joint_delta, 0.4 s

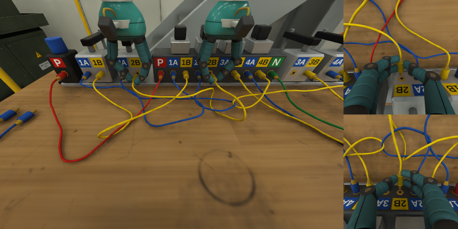R joints 77 40 -62 87 78 -93 -35, 497 -112 56, 0 0 -100, -8 100 0, 6, tips 0 -14 145, 12 9 146, -12 10 146. L joints 89 43 -80 87 89 -80 -31, 493 99 55, 0 1 -100, 7 100 1, 6, tips 0 13 145, 12 -10 146, -12 -12 146. Torso joints 483. Base. Head 0 43. Camera 191 0 203, 73 0 -68, 0 -100 0

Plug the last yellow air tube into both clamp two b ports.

R502496500489499502493494t500528484i500480490m500478489 L500497501487501499491494t500473485i500521489m500523489 B500500500 E500500
